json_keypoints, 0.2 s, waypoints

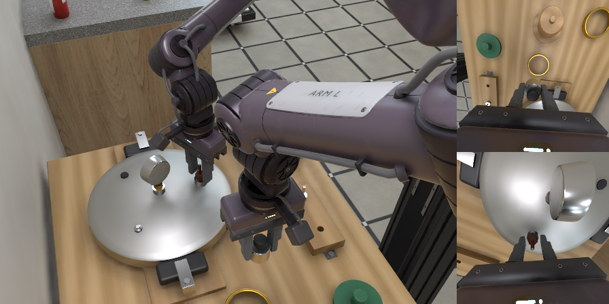R 445 -20 88, 0 0 -100, 70 -72 0, 31. L 358 235 182, 0 0 -100, 96 29 0, 33. Base. Camera 437 628 779, -6 -71 -70, -100 8 0
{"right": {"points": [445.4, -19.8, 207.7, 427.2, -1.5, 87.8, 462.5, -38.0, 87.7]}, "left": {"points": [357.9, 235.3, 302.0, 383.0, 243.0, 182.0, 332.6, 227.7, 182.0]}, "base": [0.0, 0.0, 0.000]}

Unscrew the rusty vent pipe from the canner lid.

{"right": {"points": [444.8, -19.2, 206.9, 436.8, 4.8, 86.8, 452.3, -43.5, 86.9]}, "left": {"points": [357.9, 235.5, 302.4, 367.3, 238.3, 182.4, 348.2, 232.5, 182.4]}}
